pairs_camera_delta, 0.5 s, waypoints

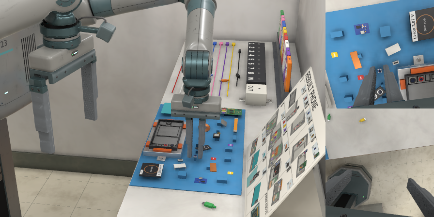R -171 37 961, 1 90 44, -43 40 -81, 128. L 90 122 1437, 1 90 44, -99 -7 15, 18. Base. Camera 768, -1 -90 -44

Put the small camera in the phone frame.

R: position x=+0 y=+0 z=+0 | L: position x=+0 y=+2 z=+1 rotation rx=+0.1 ry=-0.1 rz=+0.1 | base forward=+0 left=+0 turn_left=+0.0
